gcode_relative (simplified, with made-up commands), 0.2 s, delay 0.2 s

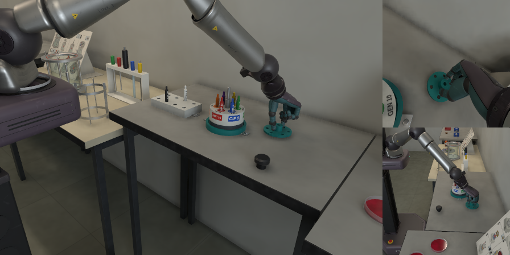R 637 -410 28, 3 -1 -100, 94 -35 3, 14, tips 15 26 125, 15 65 126, 6 43 74, -10 40 66, -21 39 60. Base. Camera -222 -680 422, 73 53 -43, 59 -80 2

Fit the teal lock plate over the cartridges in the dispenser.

G91 G1 X-10.6 Y22.5 Z39.0 A0.0 B-0.1 C1.8 S0.0
M100 (thumb) 1.1 3.8 -1.4
M100 (index) 0.4 -2.6 -0.7
M100 (middle) 0.0 0.2 -1.5
M100 (ring) 0.0 0.5 -1.2
M100 (little) 0.9 0.0 -1.3
